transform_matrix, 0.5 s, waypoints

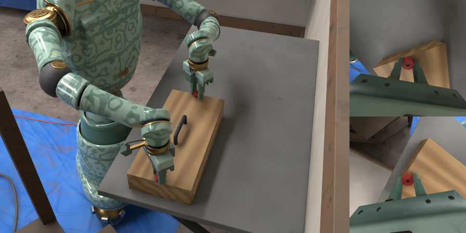R 614 -329 91, 0 0 -100, -89 45 0, 28. L 484 44 88, 0 0 -100, 97 -25 0, 28. Base. Camera 1073 -831 952, -46 57 -68, 79 61 -1
right matrix: -0.449 -0.894 -0.001 0.614 -0.894 0.449 0.004 -0.329 -0.003 0.003 -1.000 0.091; gripper: 0.028
left matrix: 0.246 0.969 0.004 0.484 0.969 -0.246 0.003 0.044 0.004 0.003 -1.000 0.088; gripper: 0.028
base: 0.000 0.000 0.000

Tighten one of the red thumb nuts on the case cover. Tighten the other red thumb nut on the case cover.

right matrix: -0.452 -0.892 -0.002 0.613 -0.892 0.452 0.004 -0.328 -0.003 0.004 -1.000 0.091; gripper: 0.042
left matrix: 0.250 0.968 0.004 0.483 0.968 -0.250 0.003 0.044 0.004 0.003 -1.000 0.089; gripper: 0.042
